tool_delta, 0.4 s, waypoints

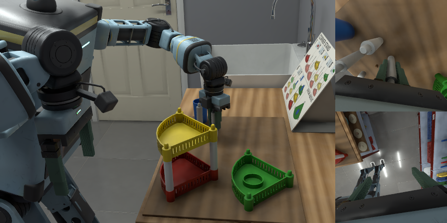R -185 349 570, 0 100 0, -18 0 -98, 110. L 123 612 1229, 0 100 0, 57 0 -82, 21. Base. Camera 676, -3 41 91, 100 7 0

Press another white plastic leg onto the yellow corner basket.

R500500500 L477513387500500500479
